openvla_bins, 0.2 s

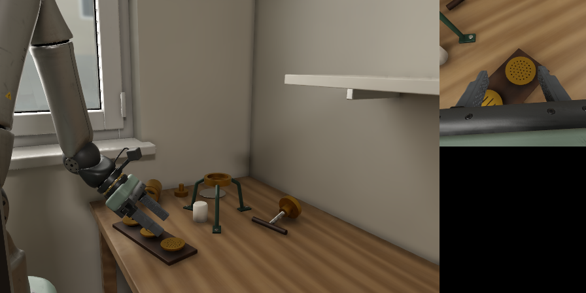R -135 170 791, 74 66 15, 0 22 -98, 70. Base. Camera 411, 2 -98 -22

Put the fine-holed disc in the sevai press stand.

140 142 124 128 128 129 155 128 128 128
